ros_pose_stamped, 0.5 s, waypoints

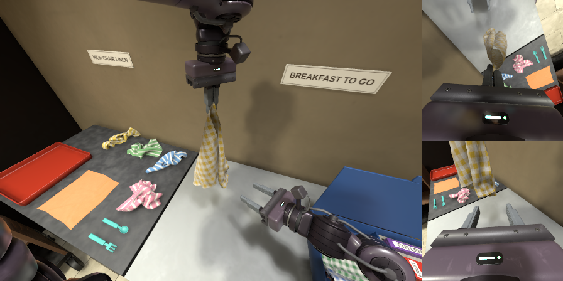R 411 -61 248, 55 76 -34, 81 -59 0, 60. L 483 89 503, 0 0 -100, -67 75 0, 2. Base. Head 12 40. Camera 137 16 688, 75 16 -64, 21 -98 0
right_pose: {position: {x: 0.4112, y: -0.0609, z: 0.2478}, orientation: {x: -0.731, y: -0.371, z: -0.510, w: 0.260}}
right_gripper: {position: 0.0597}
left_pose: {position: {x: 0.4834, y: 0.0894, z: 0.5028}, orientation: {x: 0.357, y: -0.934, z: -0.002, w: 0.002}}
left_gripper: {position: 0.0018}
base: {forward: 0.0000, left: 0.0000, turn_left: 0.000}
head: {pan: 0.209, tilt: 0.696}

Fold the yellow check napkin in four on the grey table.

right_pose: {position: {x: 0.4115, y: -0.0574, z: 0.2468}, orientation: {x: -0.723, y: -0.381, z: -0.508, w: 0.271}}
right_gripper: {position: 0.0397}
left_pose: {position: {x: 0.4872, y: 0.0895, z: 0.5019}, orientation: {x: 0.285, y: -0.958, z: -0.003, w: 0.002}}
left_gripper: {position: 0.0003}
